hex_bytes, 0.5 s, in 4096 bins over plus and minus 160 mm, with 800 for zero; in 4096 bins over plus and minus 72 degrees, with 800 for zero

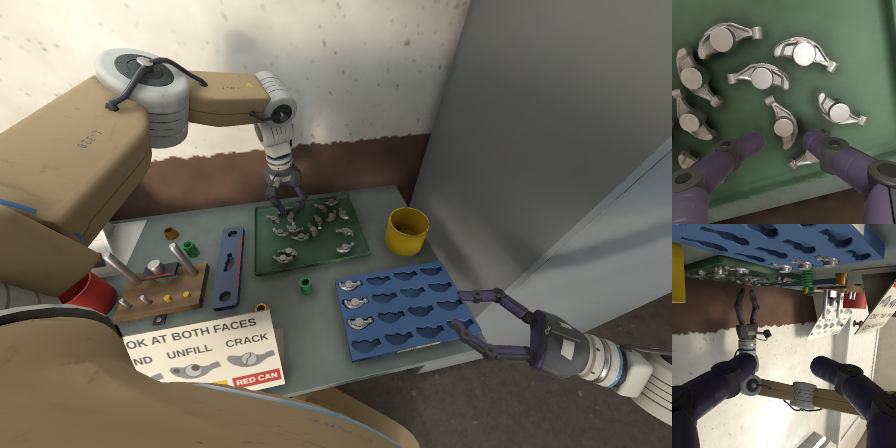R 214 398 169, -86 18 49, -50 0 -87, 39, tips 0 -28 146, 0 27 146. L -134 475 502, 0 100 0, -100 0 8, 27, tips 0 22 146, 0 -22 147. Base. Head 25 47. Camera 1347, 0 73 68, 100 0 0

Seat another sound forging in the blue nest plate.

800800800800800800AF280080080080080080080280C9487FF80280FD5E8007C0801800834804800800800800800
